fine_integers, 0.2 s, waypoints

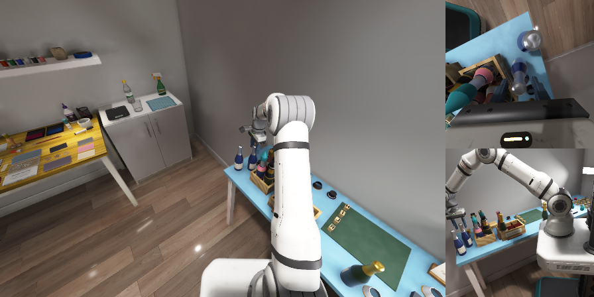R 694 -18 168, 0 0 -100, 94 33 0, 50. Base. Head 1 42. Camera 8 151 775, 75 1 -66, 2 -100 0
69396,-1824,16762,18166,25608,0,4996,0,0,0,152,7260

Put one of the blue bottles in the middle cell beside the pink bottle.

69400,-1824,16805,18113,25642,4,4996,26,0,-1,152,7260
